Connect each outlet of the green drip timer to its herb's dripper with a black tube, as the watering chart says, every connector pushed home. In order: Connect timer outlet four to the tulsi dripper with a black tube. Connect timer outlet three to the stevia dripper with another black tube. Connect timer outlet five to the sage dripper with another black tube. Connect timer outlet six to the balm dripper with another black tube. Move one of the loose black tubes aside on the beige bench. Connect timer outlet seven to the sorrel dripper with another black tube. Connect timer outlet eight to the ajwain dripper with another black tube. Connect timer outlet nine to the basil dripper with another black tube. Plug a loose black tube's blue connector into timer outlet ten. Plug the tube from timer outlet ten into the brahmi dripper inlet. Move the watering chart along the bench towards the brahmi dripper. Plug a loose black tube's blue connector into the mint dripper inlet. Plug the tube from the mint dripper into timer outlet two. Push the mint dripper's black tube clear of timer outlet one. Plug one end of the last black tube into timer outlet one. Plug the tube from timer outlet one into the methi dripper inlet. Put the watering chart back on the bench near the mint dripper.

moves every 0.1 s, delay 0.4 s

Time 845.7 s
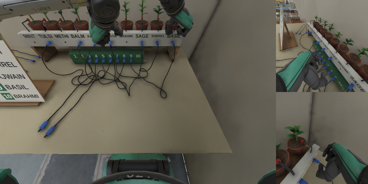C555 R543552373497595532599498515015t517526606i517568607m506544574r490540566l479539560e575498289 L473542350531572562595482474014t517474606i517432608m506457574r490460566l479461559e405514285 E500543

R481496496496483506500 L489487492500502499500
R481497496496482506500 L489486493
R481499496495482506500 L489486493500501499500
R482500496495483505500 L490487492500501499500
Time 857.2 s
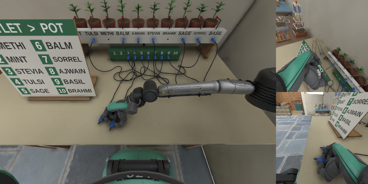C555 R473602279478582448408500538002t518534607i522557607m507544566r491540559l479540554e590547287 L429496327546565560589473462014t517474606i517432608m506457574r490460566l479461559e377512250 E500543

R501486500e502490501
R507480503499502499500 L500500500500501499500
R516476508497506498500t503514493i503488493r500502499l500500499 L499501500
R524474512495510497500
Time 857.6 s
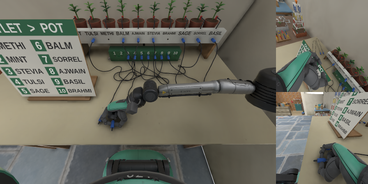C555 R473601278478582447408500538000t516534607i525555607m507544563r491541557l479541552e590547287 L429496327546566560589473462014t517474606i517432608m506457574r490460566l479461559e377512250 E500543

R527473513494513496500 L500500500
R528472512493515496500 L500500500
R528472511493515496500 L499500500
R529472511493514496500
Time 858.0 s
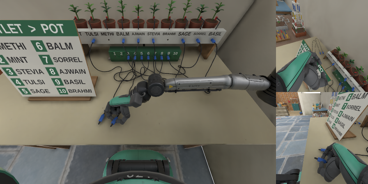C555 R478593281477581447410503544002t517534606i518557608m507545563r490542556l478542551e594543287 L429496327547565560588472462014t517474606i517432608m506457574r490460566l479461559e377513249 E500543

R529473511494512497500 L499499499501500500500
R530474511494511498500
R531474511495511498500
R532475511496510498500e518487474
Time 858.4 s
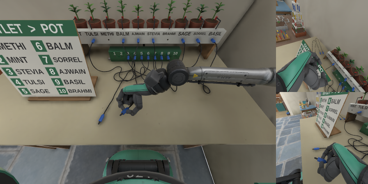C555 R489581286469578445422512562002t517534607i518557608m507545563r490543556l478542551e605535279 L429497327547565560588472462014t517474606i517432608m506457574r490460566l479461559e377513249 E500543

R532476511497509499500
R532476512498509500500
R533477512498509500500
R534478511499509500500
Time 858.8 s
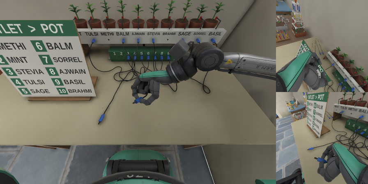C555 R502570291462575446435520573002t517534607i518557608m507545563r490543556l478542551e615530268 L429496327547565560588472461014t517474606i517432608m506457574r490460566l479461559e377513248 E500543

R535479510500510500500 L499499500
R535479509500511500500
R536479509500512500500
R536479508501513499500 L500500499
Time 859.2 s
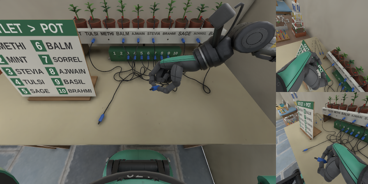C555 R516560296455573449446523581002t517534607i518557608m507545563r490543556l478542551e622527256 L429496327547565560588472461014t517474606i517432608m506457574r490460566l479461559e377513248 E500543

R536479507501514499500
R536479505501513500500
R536479504502512500500
R536480504502512499500
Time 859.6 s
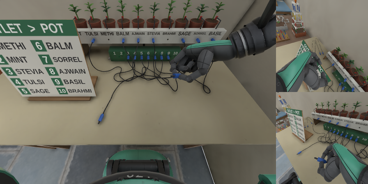C555 R531551301447574458460522589002t517534607i518557608m507545563r490543556l478542551e627526242 L428496327547565560588472461014t517474606i517432608m506457574r490460566l479461559e377513248 E500543

R536480505502512498500
R536481506502512497500
R536482507503512496500e500503486 L499499500
R536482507503512496500e500505489
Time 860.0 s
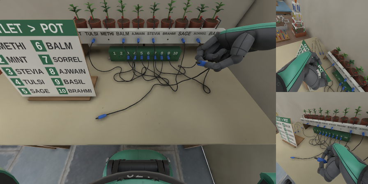C555 R546542303440575471479519596002t517534607i518557608m507545563r490543556l478542551e628526229 L428496327547565560588472461014t517474606i517432608m506457574r490460566l479461559e377513248 E500543

R536483507503512496500
R536484508502513495500
R536484510502514493500
R535484510503515492500
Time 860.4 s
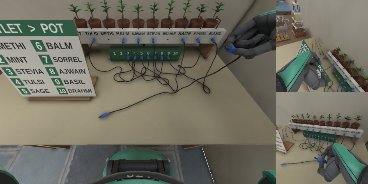C555 R561535307440578485497516599002t517534607i518557608m507545563r490543556l478542551e628527221 L428496327547565560588472461014t517474606i517432608m506457574r490460566l479461559e377513248 E500543

R535485510503516492500
R535485509502517491500
R536485509501516491500 L500499499
R533488508501515492500
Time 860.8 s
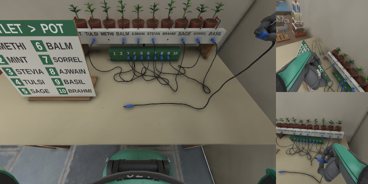C555 R577528311445583500518512598002t517534607i518557608m507545563r490543556l478542551e628528218 L428496327547565560588473461014t517474606i517432608m506457574r490460566l479461559e377513248 E500543

R529492506500513494500
R523497505500511495500
R517502505500510496500
R510507505500510497500
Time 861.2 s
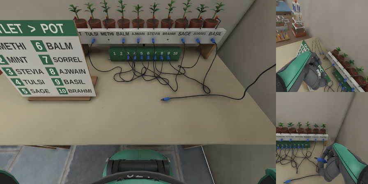C555 R592522316457589514541506591002t517534607i518557608m507545563r490543556l478542551e628526220 L428496327547565560588473461014t517474606i517432608m506457574r490460566l479461559e377513248 E500543

R504512504500510498500 L500500500499501499500
R497518503500509499500
R491523503501508500500e500504495 L499500499500500500500
R486528502501508501500 L499499499
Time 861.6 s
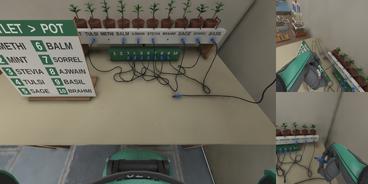C555 R602521318465591521556502583002t517534607i518557608m507545563r490543556l478542551e628526221 L428496327547565560588473461014t517474606i517432608m506457574r490460566l479461559e377513248 E500543

R481531501501508501500
R482529500501506501500
R488521499501504501500
R495512498
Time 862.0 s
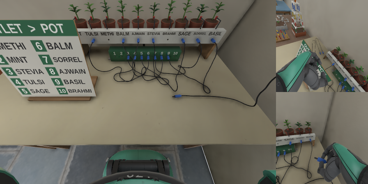C555 R600530320469592526566501575002t517534607i518557608m507545563r490543556l478542551e628526219 L428496326547565560588472461014t517474606i517432608m506457574r490460566l479461559e377513248 E500543

R498505498
hold
hold
hold
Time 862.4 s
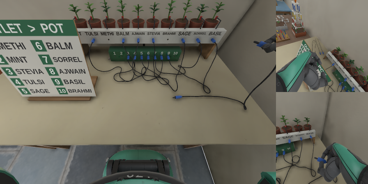C555 R594540320470591530572500569002t518534607i518557608m507545563r490543556l478542551e628527217 L428496326547565560588472461014t517474606i517432608m506457574r490460566l479461559e377513248 E500543

hold
R500500500
R499500500
L499500500
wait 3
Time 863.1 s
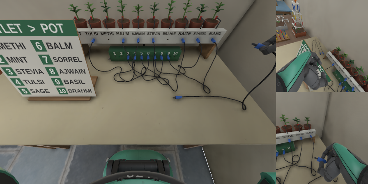C555 R594541319470591530572501569002t518534607i518557608m507545563r490543556l478542551e628527216 L428496326547565560588472461014t517474606i517432608m506457574r490460566l479461559e377513248 E500543

R496502506499501500500t502519489i504482488
R491504514498502500500t503522486i505479485
R483507525497503500500t503523485i505478484
R476510534496505500500
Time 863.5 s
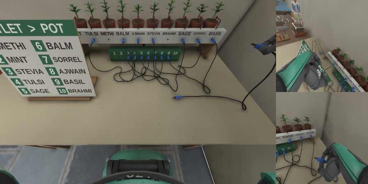C555 R593541319470591530572501569002t518534607i518557608m507545563r490543556l478542551e628527216 L428496327547565560588472461014t517474606i517432608m506457574r490460566l479461559e377513248 E500543

R470513538496508500500
R468515538496510500500
R466516536495511501500e484496560
R465517534495512502500
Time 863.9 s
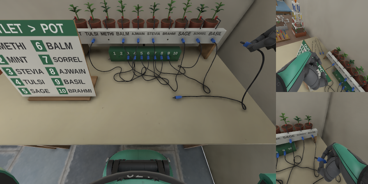C555 R588543327471592528574503567002t518535606i518557609m507545563r490543556l478542551e628526225 L428496327547565560588472461014t517474606i517432608m506457574r490460566l479461559e377513248 E500543

R465519531496514502500
R465523528496515503500
R466526526497517505500
R468529523498518505500
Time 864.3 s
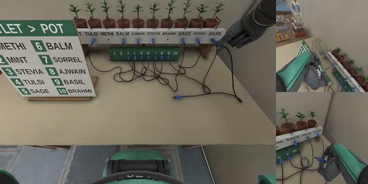C555 R575550342474593525583508555002t518535606i518557609m507545563r490543556l478542551e624525252 L428496327547565560588472461014t517474606i517432608m506457574r490460566l479461559e377513248 E500543

R473532519500518505500
R479536517501517506500
R487541516502516506500
R494545515503515505500
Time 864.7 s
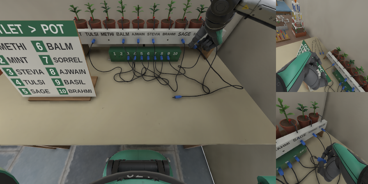C555 R560560354475593527593515534001t518535606i518557609m507545563r490543556l478542551e611526273 L428496327547565560588472461014t517474606i517432608m506457574r490460566l479461559e377513248 E500543

R503546515505513503500
R510543514505509502500
R511532510504505501500
R509519506503503501500
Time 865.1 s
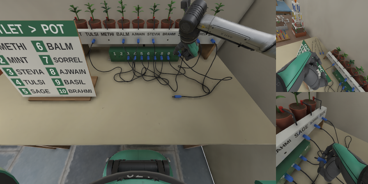C555 R552576362476591534597522511001t518535606i518557609m507545563r490543556l478542551e601532283 L428496327547565560588472461014t517474606i517432608m506457574r490460566l479461559e377513248 E500543

R505509503502501500500
hold
hold
hold
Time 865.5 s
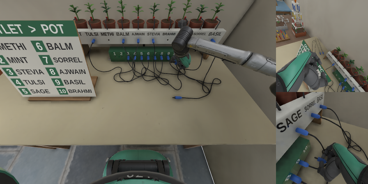C555 R555592367478588542597524501001t518535606i518557609m507545563r490543556l478542551e598539284 L428496327547565560588472461014t517474606i517432608m506457574r490460566l479461559e377513248 E500543

R502499504t503521487i505480486
R502499509499500500500t502519489i504482488
R502499512t502517490i504483489
R502500513499500500500t502516491i504484490
R502500512
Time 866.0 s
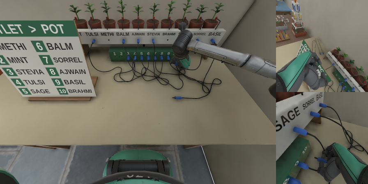C555 R556594368478588543597524501001t518535606i518557609m507545563r490543556l478542551e598540284 L428496327547565560588472461014t517474606i517432608m506457574r490460566l479461559e377513248 E500543

R502499511499501500500t501515492i503485491
R501499509
R501499507i503486491
R500500506t502514492
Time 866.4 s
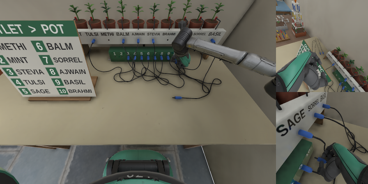C555 R557594372478588542597524500002t518535607i518557609m507545563r490543556l478542551e596540286 L428496327547565560588472461014t517474606i517432608m506457574r490460566l479461559e377513248 E500543

R500499505
R500499504
R499498503
R499498502
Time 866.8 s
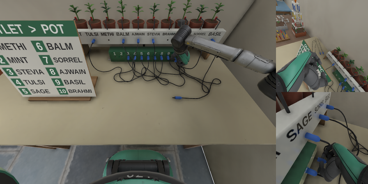C555 R558594376479589541597524499002t517535607i519557609m507545563r490543556l478542551e593539288 L428496327547565560588472461014t517474606i517432608m506457574r490460566l479461559e377513248 E500543

R499497503
hold
hold
hold
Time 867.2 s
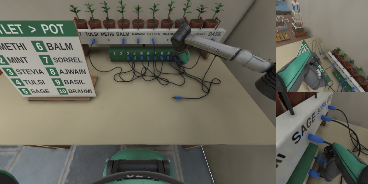C555 R558594378479589541597524499002t517535607i519557609m507545563r490543556l478542551e591539289 L428496327547565560588472461014t517474606i517432608m506457574r490460566l479461559e377513248 E500543

R499499503t503520488i504481487
R498499506t503523485i505478484
R497499507
R497498507i505478483
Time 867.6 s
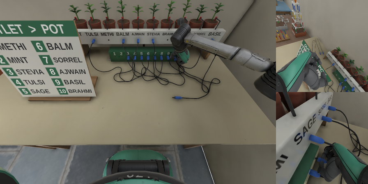C555 R558594378479589541597524499002t517535607i518557609m507545563r490543556l478542551e591539289 L428496327547565560588472461014t517474606i517432608m506457574r490460566l479461559e376513248 E500543

R497498508
R497499510
R496499511
R496499510
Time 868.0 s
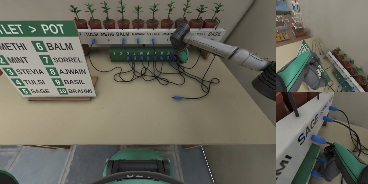C555 R557594379479589541597524499001t517535606i518557609m507545563r490543556l478542551e590539290 L428496327547565560588472461014t517474606i517432608m506457574r490460566l479461559e376513248 E500543

hold
hold
hold
hold
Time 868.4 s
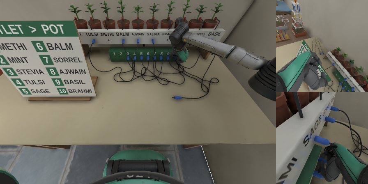C555 R557594381479589541597524498001t516536606i518558609m507545563r490543556l478542551e588539291 L428496327547565560588472461014t517474606i517432608m506457574r490460566l479461559e376513248 E500543

hold
R497499505
R498499502
R499499499
R500499497
R500499497
hold
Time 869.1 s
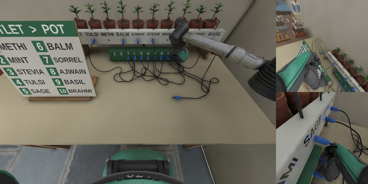C555 R557594381479589541597524498000t515536606i518558609m507545563r490543556l478542551e588539291 L428496327547565560588472461014t517474606i517432608m506457574r490460566l479461559e376513248 E500543

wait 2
Rt503516491i503484488m500500502r500499502l500499501
Rt501502497i500498495m500499506r500499504l501498505
Rt501493500i499509499m500497509r500497507l501497506
Rt500491500i498510499m500499508r500498508l501498507
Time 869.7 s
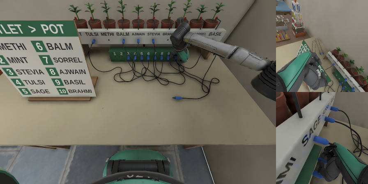C555 R558594380479589541597524499001t517535606i518557609m507545563r490543556l478542551e589539290 L428496327547565560588472461014t517474606i517432608m506457574r490460566l479461559e376513248 E500543

Rt500490501i499511500m500500505
Rt499495501i499505500m500501503r500500502
Rt500499500i500501500r500500501
Rt500501500r500500501
R501497499i500499500
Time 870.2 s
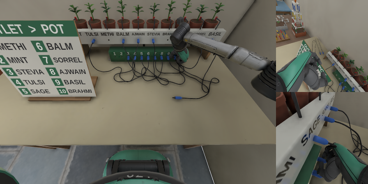C555 R558593380479589541597524499009t518530606i518564607m507542571r490540563l479539557e589539290 L428496327547565560588472461014t517474606i517432608m506457574r490460566l479461559e377513248 E500543

R501494497
R502492492
R502491488
R502492484
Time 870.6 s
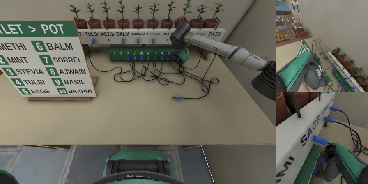C555 R558593380479589541597524499016t517526606i517568607m507543574r490540566l479539559e590539290 L428496327547565560588472461014t517474606i517432608m506457574r490460566l479461559e377513248 E500543

R502494482
R502495481
R501495481
R500492481500498500500
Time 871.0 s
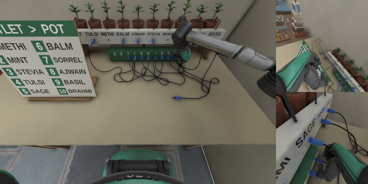C555 R558591377479589541597524499015t517526606i517568607m507543574r490540566l479539559e592538288 L428496327547565560588472461014t517474606i517432608m506457574r490460566l479461559e377513248 E500543

R498489479501495500500
R495484475501491500500
R493480471501487499500
R493480471502484499500
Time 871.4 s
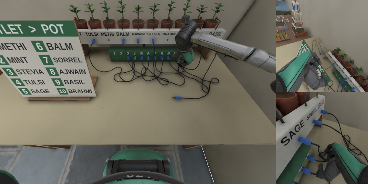C555 R559588369479588542597524499015t517526606i517568607m507543574r490540566l479539559e598537284 L428496327547565560588472461014t517474606i517432608m506457574r490460566l479461559e377513248 E500543

R493483474502482499500
R493488478502481499500
R493491481502480498500
R494494483503481498500
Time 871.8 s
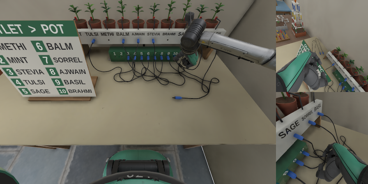C555 R557582359474588540597523511015t517526606i517568607m507543574r490540566l479539559e606535278 L428496327547565560588472461014t517474606i517432608m506457574r490460566l479461559e377513248 E500543

R495496484503481499500
R496498485503481499500
R496499487503481499500
R497500487503481499500
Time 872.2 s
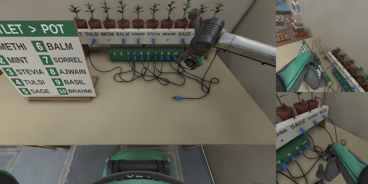C555 R554576350466587535590520538015t517526606i517568607m507543574r490540566l479539559e614533270 L428496327547565560588472461014t517474606i517432608m506457574r490460566l479461559e377513248 E500543

R497502487503481499500
R497503487503481499500
R498505487503481499500
R499506487504482499500
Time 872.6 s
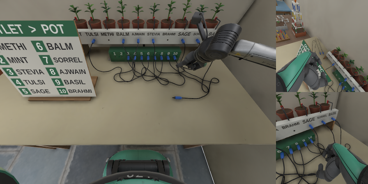C555 R552575343459587528577517562015t517526606i517568607m507543574r490540566l479539559e619533261 L428496327547565560588472461014t517474606i517432608m506457574r490460566l479461559e377513248 E500543

R500507486504482499500
R501508485504482500500
R503509483504481500500
R505512480504481500500
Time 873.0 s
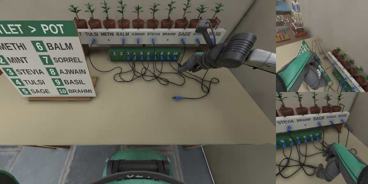C555 R550577337454587519557513581015t517526606i517568607m507543574r490540566l479539559e624532252 L428496327547565560588472461014t517474606i517432608m506457574r490460566l479461559e377513248 E500543

R507514476505482500500
R510517469505484499500
R513517466504486499500
R511514471503490499500e501493467
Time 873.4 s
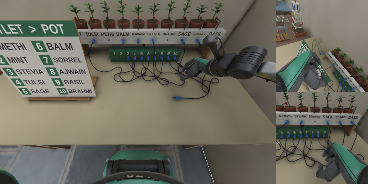C555 R550581331450586510533508594015t517526606i517568607m507543574r490540566l479539559e627531241 L428496327547565560588472461014t517474606i517432608m506457574r490460566l479461559e377513248 E500543

R508509481502495500500e499498478
R504504491501498500500
R502501497500499500500
R500501499
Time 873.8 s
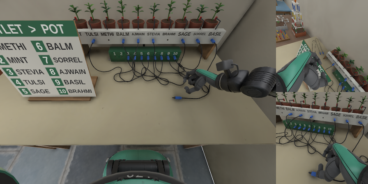C555 R554587318450586503509502600015t517526606i517568607m507543574r490540566l479539559e628528227 L428496327547565560588472461014t517474606i517432608m506457574r490460566l479461559e377513248 E500543

hold
R498501500
R493508499
R487517498499499500500
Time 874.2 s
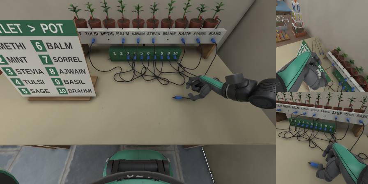C555 R557590313450586502504500600015t517526606i517568607m507543574r490540566l479539559e628527220 L428496327547565560588472461014t517474606i517432608m506457574r490460566l479461559e377513248 E500543

R484521497
R484521497
R490518499
R497515500
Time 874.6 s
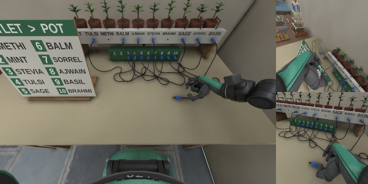C555 R555591313450587502504500600015t517526606i517568607m507543574r490540566l479539559e628527221 L428496327547565560588472461014t517474606i517432608m506457574r490460566l479461559e377513248 E500543

R500510500
R500507499
hold
hold
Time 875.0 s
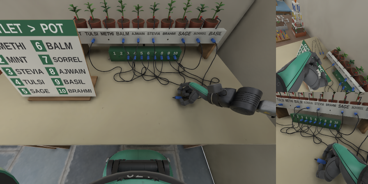C555 R550600312450586501503500600015t517526606i517568607m507543574r490540566l479539559e628530228 L428496327547565560588472461014t517474606i517432608m506457574r490460566l479461559e377513248 E500543

Rt499501500i500498500
Rt500503499i501496499m500500498r500500498l500501499
Rt500506499i501493498m500500497r500500497l500500497
Rt501511497i502490496m500500497
